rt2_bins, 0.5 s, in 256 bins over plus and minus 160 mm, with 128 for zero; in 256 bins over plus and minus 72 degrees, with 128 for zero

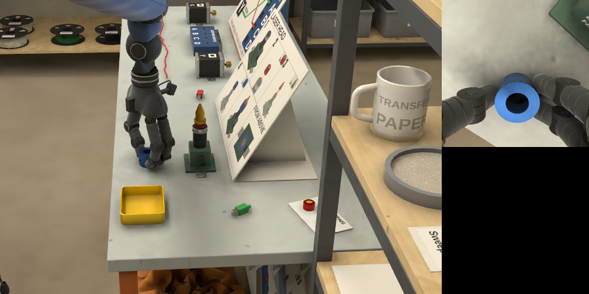R 618 -373 25, 0 0 -100, 42 -91 1, 33, tips 0 -28 176, 15 27 178, -15 27 178. Camera 348 -1838 849, 26 84 -48, 96 -28 2

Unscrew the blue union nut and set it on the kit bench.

0 128 129 128 128 128 128 187 128 112 132 128 142 131 128 142 131
